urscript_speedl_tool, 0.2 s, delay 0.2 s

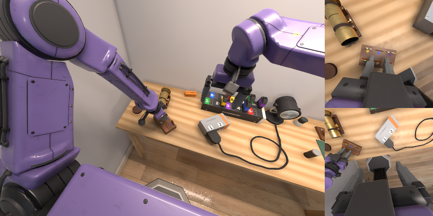R 194 326 277, 0 100 0, 95 0 -31, 94. L 6 564 367, 33 91 23, 57 0 -82, 28. Camera 651, 0 80 60, 100 0 0

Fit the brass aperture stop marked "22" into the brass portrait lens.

speedl(in_tool([0.000, 0.000, 0.000, 0.00, 0.00, 0.00]), a=5) # right
rq_move(0) # right
speedl(in_tool([-0.001, 0.002, 0.006, 0.00, 0.00, 0.00]), a=5) # left
rq_move(179) # left
